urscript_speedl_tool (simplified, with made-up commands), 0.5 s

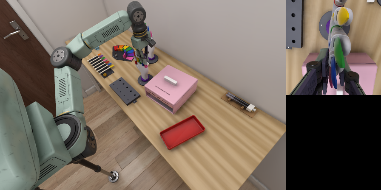R -67 521 639, 1 100 1, 70 -1 71, 14. Base. Camera 1495, -12 79 60, 99 15 0

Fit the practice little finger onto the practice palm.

speedl(in_tool([0.002, -0.001, -0.004, 0.02, -0.01, 0.00]), a=5)
rq_move(255)
set_base([0.000, 0.000, 0.000])
